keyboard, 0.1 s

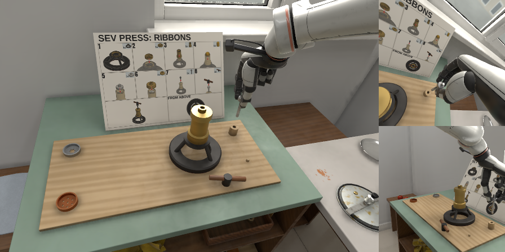R 204 403 610, 0 100 -1, 6 1 100, 16, tips 21 47 176, 34 85 178, 9 84 178, -14 61 79, -31 59 72. Camera 559, 7 65 75, 99 -10 0

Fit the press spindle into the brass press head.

> x15
